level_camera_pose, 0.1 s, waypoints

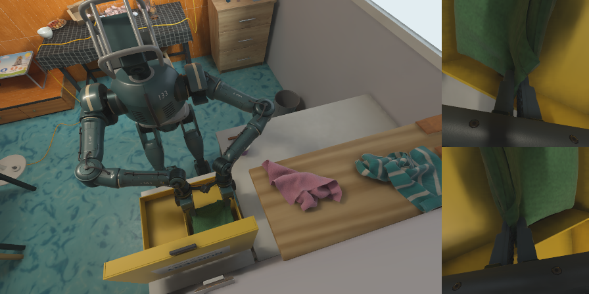R -147 895 193, 17 90 -40, 26 -43 -86, 6. L 2 895 233, 8 90 -43, -26 43 86, 6. Base. Camera 1730, -2 86 50, 100 3 0
R463724298517590460526457414006 L500724308508590457474543586006 B500500500

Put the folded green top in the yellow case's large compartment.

R462729302515593467527464411005 L499729312507591459474541587006
